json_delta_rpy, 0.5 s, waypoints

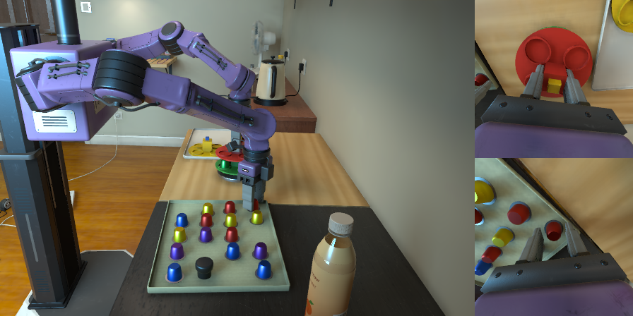R 576 -292 28, 0 0 -100, 62 78 0, 42. L 549 -66 101, 0 0 -100, 35 94 0, 38. Base. Camera 457 -1099 490, 8 92 -38, 100 -7 3

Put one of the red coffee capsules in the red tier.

{"right": {"position": {"x": -0.2, "y": 1.9, "z": 2.9}, "rotation": {"roll": -0.4, "pitch": 0.1, "yaw": 0.4}, "grip": 0.26}, "left": {"position": {"x": 0.3, "y": -0.2, "z": 5.0}, "rotation": {"roll": 0.0, "pitch": 0.3, "yaw": -0.1}, "grip": 0.59}}
